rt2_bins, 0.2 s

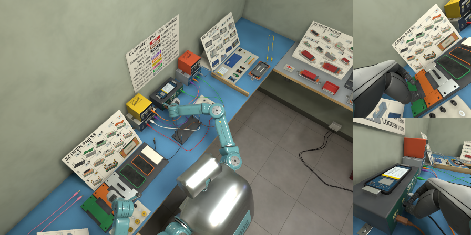R 740 -405 42, 58 0 -81, -1 -100 0, 0, tips 14 38 123, 16 58 125, 7 45 63. L 469 309 224, 1 -3 -100, -100 -7 0, 11, tips 15 -28 124, 15 -65 126, 6 -43 74. Base. Camera 51 343 1474, 34 -41 -85, -77 -63 -1

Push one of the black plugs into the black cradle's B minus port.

0 124 126 129 128 128 128 255 123 113 134 126 144 134 128 128 128 128 128 128 128 128 128 226 128 128 128 128 128 128 128 128 128 128 128 128
